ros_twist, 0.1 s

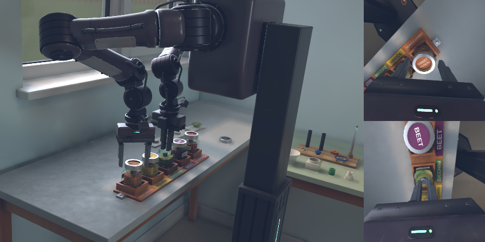R 268 -49 917, 0 -1 -100, -100 0 0, 11. L 268 143 919, 0 0 -100, 71 71 0, 68. Base. Camera -394 1101 1421, 45 -84 -29, -87 -49 9

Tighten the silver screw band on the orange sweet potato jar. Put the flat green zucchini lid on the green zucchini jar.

right_twist: {linear: {x: 0.005, y: 0.001, z: 0.072}, angular: {x: 0.00, y: 0.00, z: 0.00}}
right_gripper: {position: 0.011}
left_twist: {linear: {x: -0.003, y: 0.001, z: -0.007}, angular: {x: 0.00, y: 0.01, z: 1.48}}
left_gripper: {position: 0.068}
cmd_vel: {linear: {x: 0.000, y: 0.000}, angular: {z: 0.00}}
